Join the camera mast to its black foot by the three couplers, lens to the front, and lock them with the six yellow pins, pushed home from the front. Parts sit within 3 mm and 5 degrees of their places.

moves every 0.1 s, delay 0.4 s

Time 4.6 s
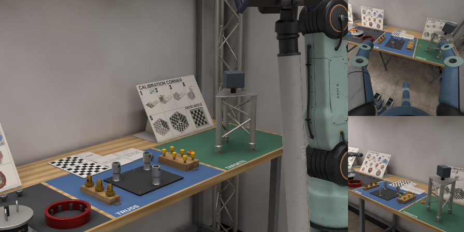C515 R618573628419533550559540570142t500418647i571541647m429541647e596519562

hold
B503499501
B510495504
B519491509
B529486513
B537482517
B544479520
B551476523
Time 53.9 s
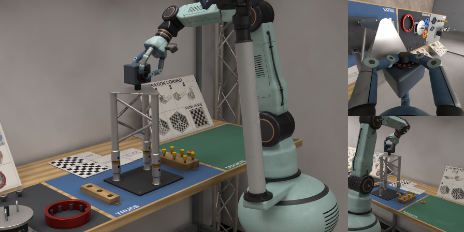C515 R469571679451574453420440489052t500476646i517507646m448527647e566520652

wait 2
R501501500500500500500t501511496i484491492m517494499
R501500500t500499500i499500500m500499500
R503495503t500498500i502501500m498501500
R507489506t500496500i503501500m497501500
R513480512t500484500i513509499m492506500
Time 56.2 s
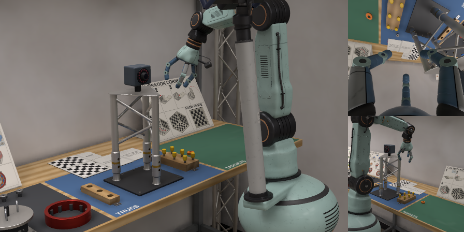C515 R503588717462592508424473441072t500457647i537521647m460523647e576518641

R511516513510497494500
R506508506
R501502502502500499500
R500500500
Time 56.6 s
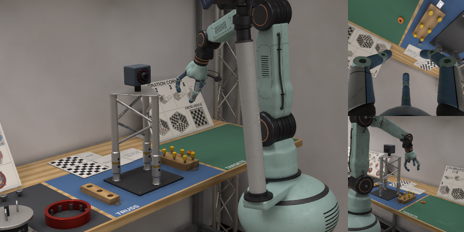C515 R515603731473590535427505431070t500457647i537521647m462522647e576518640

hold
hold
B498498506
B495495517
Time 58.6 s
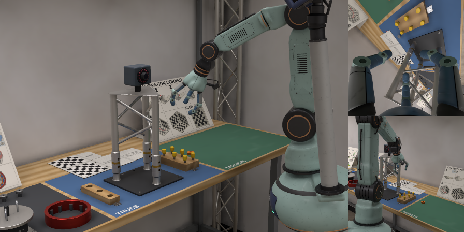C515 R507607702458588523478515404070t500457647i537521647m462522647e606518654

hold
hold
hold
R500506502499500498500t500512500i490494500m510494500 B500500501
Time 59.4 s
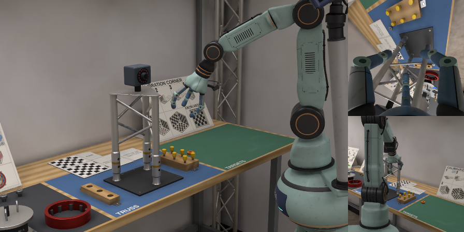C515 R507607693455588517493515401070t500457647i537521647m462522647e612518659

R500547514495501486500t500512496i485492494m515491494
R501548514495501486500t500503499i496498499m504497499
R501548514494501486500t500513496i486492494m515491494
R501546514495501486500t500498502i503501503m497502503
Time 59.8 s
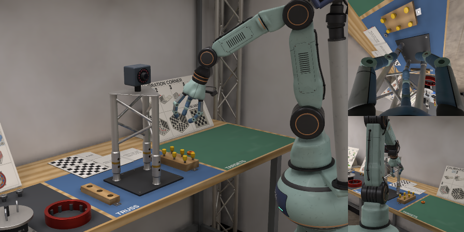C515 R507615695463592514493512401046t500470647i527516647m473516647e602519662

R500541513496501488500t500505498i493496497m507496497
R500529509497501492500t500494503i507504504m493504504
R500518505498501495500
R500508502
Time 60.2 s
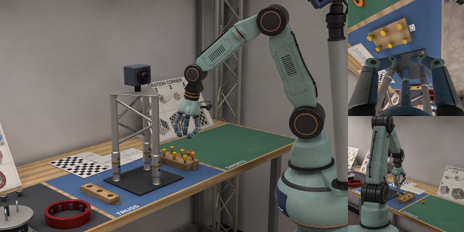C515 R508639702485599505494504400022t500480644i516509644m484509644e582525671

R501503501500500499500
R501500500
hold
hold
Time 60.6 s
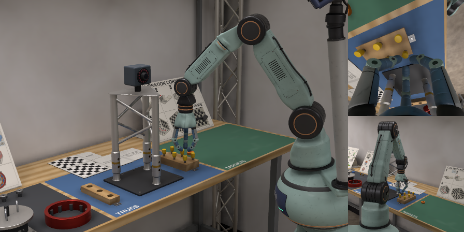C515 R509653706499600500493500400024t500479646i517510645m483510646e569533677

R499506500
R499512500
R499515500
R500514500t500505500i496498500m505497500
R500510500
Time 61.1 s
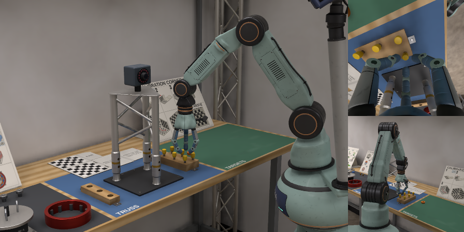C515 R509653706500600500493500400029t500478647i520511647m481511647e568533678

R500507500t500505500i496497500m505497500
Rt500505500i496497500m504498500
R500501500t500501499i499499499m502499499
Rt500508496i490494495m511494494
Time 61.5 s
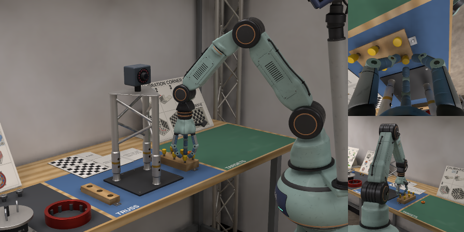C515 R509659706500600500493500400028t500478647i519511647m481511647e565536679

Rt500516492i480489488m520488487
Rt500521489i474486483m526485482
Rt500521488i473485481m526485480
R500497500t500519489i475486483m525486482
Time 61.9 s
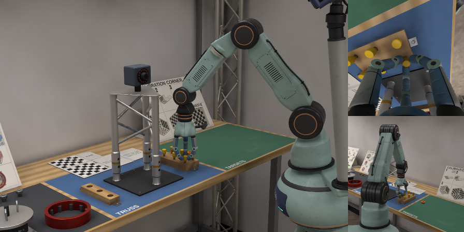C515 R509661706500600500493500400017t500484647i515508647m486508647e564537679

R500492500t500518490i477487484m523487484
R501484500t500517491i478487485m522487485
R501475500t500516491i479488486m522488486
R500471499502500501500m521488486
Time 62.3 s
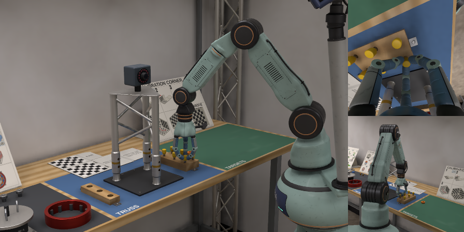C515 R509661706500600500493500400011t500487645i513507645m489506645e564537679

R498472497505499502500t500516492i480489487
R498478493510497503500t500515492m520489487
R497487490516495504500i480489488
R496493487520495505500
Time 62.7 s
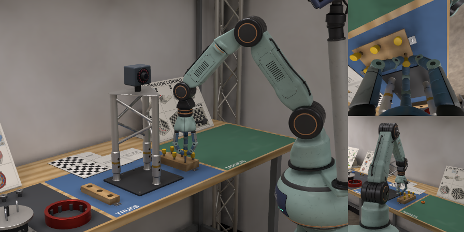C515 R509656706500600500493500400011t500487645i513507645m489506645e568534678

R495496485522495506500t500514492i481490488m519490488
R495498484523494506500t500514493i482490489m518490489
R494499485523493506500
R494500486523492506500t500513493
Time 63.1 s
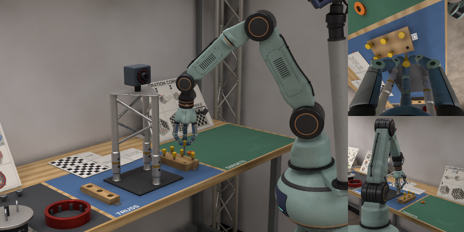C515 R508645704495599515496515401012t500487645i513507645m489506646e575528671

R493502487523492506500
R492505487522491506500
R492507488522489505500i483490490m517491490
R492509489522487505500
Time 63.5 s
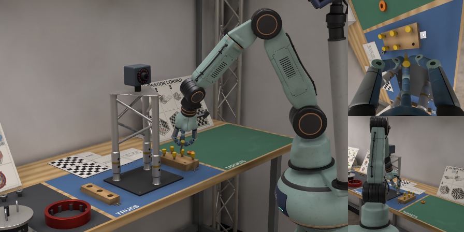C515 R506643698486590542502543410012t500487645i513507646m489507646e577527664

R491512489521486505500i483491490
R491515490521485505500t500512494m516491490
R491517491522484504500
R491518491522485504500
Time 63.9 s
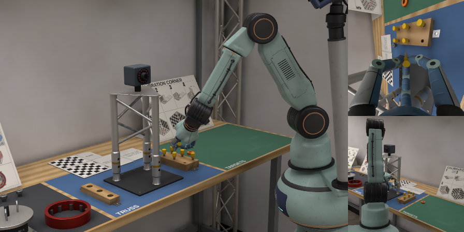C515 R502645693470566568509573433012t500487646i513507646m489507646e570531657

R490519491522486504500
R491519492523486503500
R491518493523488503500
R493515494519491504500
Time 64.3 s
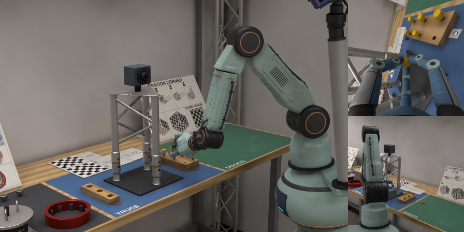C515 R498649689452543576515590458012t500487646i513507646m489507646e556543649

R495511497513494503500
R498506499508496501500
R500502500
R500500500
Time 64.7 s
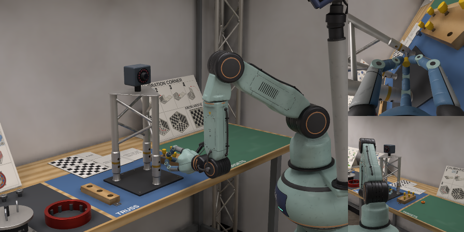C515 R493657685433511573515599498012t500487646i513507646m489507646e540563643

hold
hold
hold
hold
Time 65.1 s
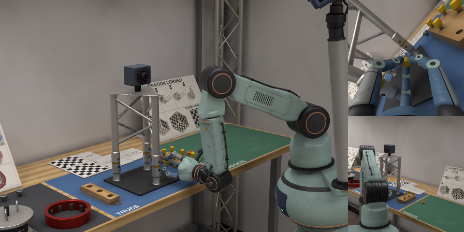C515 R492660684428500570512598513012t500487646i513507646m489507646e535573642

R497500504500501500500
R492500508
R487500512500502501500
R485499514500502501500
R486500514500502500500
R489500511
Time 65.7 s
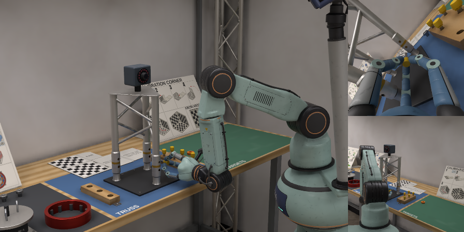C515 R491660684429500570512598513012t500487646i513507646m489507646e534573643

R491500509
R491500509
R490500510
R489500510
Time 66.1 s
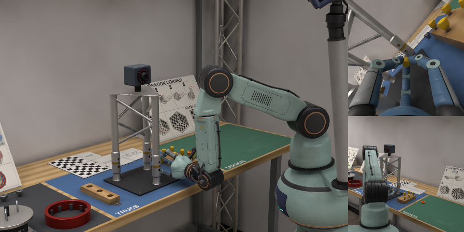C515 R485660690431500572512598512012t500487646i513507646m489507646e533573647

R489500510
R490500510
R493500508
R496500505
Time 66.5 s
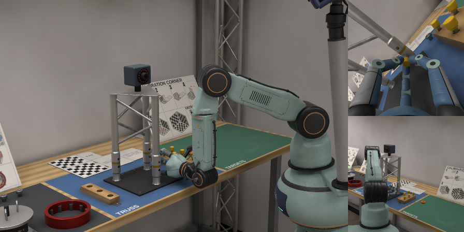C515 R481660694431500572512598512012t500487646i513507646m489507646e533574651

R498500502
hold
hold
Rt500506497i492495496m508496496
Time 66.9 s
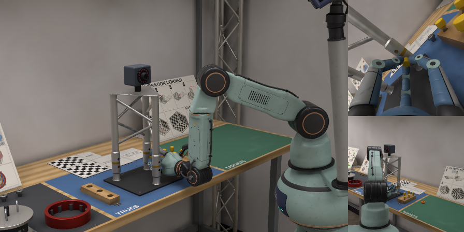C515 R477660698431500572512598512012t500487646i513507646m489507646e532574655

Rt500501500i499500500m501500500
Rt500498500i502501500m498501500
Rt500496500i503502500m497502500
Rt500493500i505503500m494504500
Rt500493500i506503500m493504500
Ri503502500m495503500
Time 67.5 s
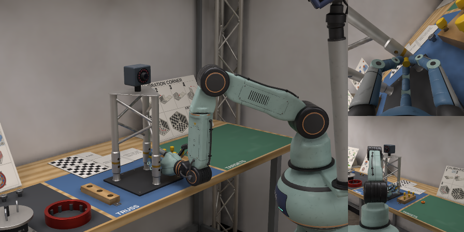C515 R476660698431500572512598512014t500486646i514508646m488507646e532574655

hold
R503500497i500500501
R509500491t500500501
R516498486497501500500m500500501
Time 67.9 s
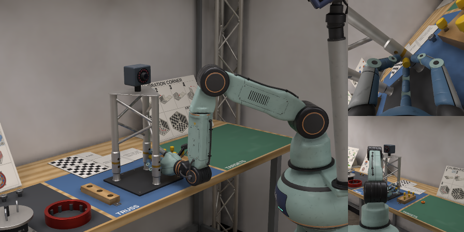C515 R476660699431500572512598512027t500478646i519511646m482511646e532574655

R520496485493503500500
R517492491486505501500
R511488502478509502500
R508485509474512502500
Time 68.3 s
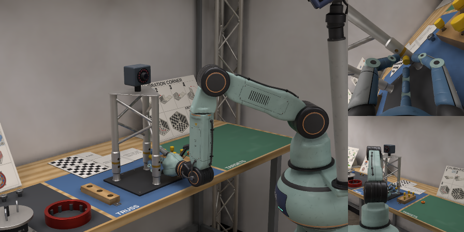C515 R479660696431500572512599512030t500477646i520511647m480512646e532574654

R507484511473514502500
R506485512473516502500
R505485512474517502500
R506486511475518502500
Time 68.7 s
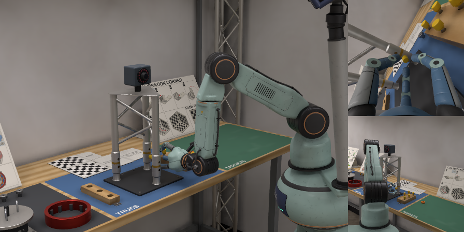C515 R485657694436514576511599491030t500477647i520511647m480512647e539563650

R506488512476518502500
R505491512477517501500
R505493513476516500500
R506496513476516499500
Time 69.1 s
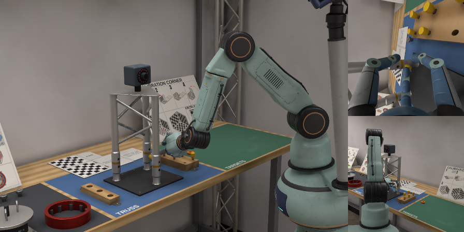C515 R488651699453543577500588452029t500477647i519511647m480512647e552545655

R507499513476515499500
R506502513476514499500
R506504514476514498500
R506505515476513497500
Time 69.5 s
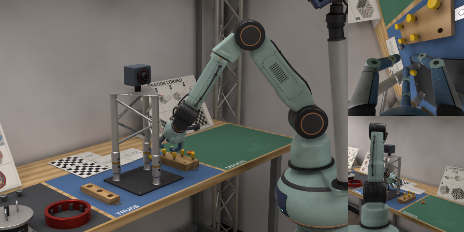C515 R492648704473571565480561424029t500477647i519511647m480512647e562536662

R506507515476513496500
R505507514476513495500
R505507512477512495500
R504506510481510496500
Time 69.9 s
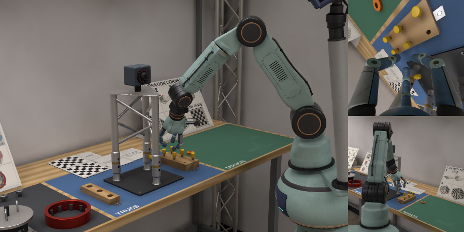C515 R494649710486590540463533413029t500477647i519511647m480512647e566534669

R502504507487507497500
R501502503493504497500
R501501501
hold
